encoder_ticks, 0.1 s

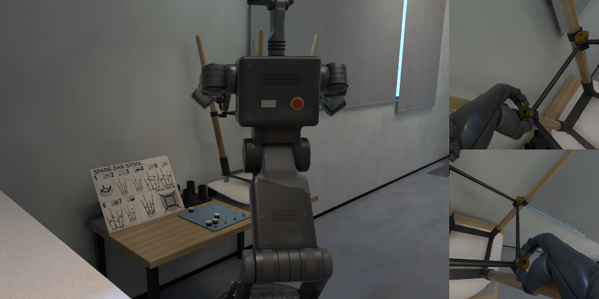R joints 65 20 -32 69 36 -85 8, 653 -199 1046, -2 -4 -100, 97 22 -2, 27, tips 14 28 123, 24 69 125, 7 71 125, -9 40 61, -21 40 55. L joints 74 8 -45 55 20 -87 45, 686 144 1046, 0 3 -100, -95 -32 -1, 26, tips 17 -29 124, 24 -69 125, 6 -70 125, -9 -40 63, -21 -39 56. Torso joints 344. Base. Camera -1428 278 1266, 98 -6 -21, -6 -100 0
2792,2274,1679,2833,2462,1082,2141,27,14,28,123,24,69,125,7,71,125,-9,40,61,-21,40,55,2886,2144,1536,2677,2279,1057,2564,26,17,-29,124,24,-69,125,6,-70,125,-9,-40,63,-21,-39,56,344,0,0,2048

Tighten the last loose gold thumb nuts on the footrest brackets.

2806,2281,1695,2788,2561,1103,1971,23,15,28,125,24,66,126,7,67,126,-10,40,66,-21,39,59,2907,2100,1526,2617,2211,1005,2691,26,15,-28,125,24,-71,126,7,-66,126,-9,-40,66,-21,-39,59,344,0,0,2048
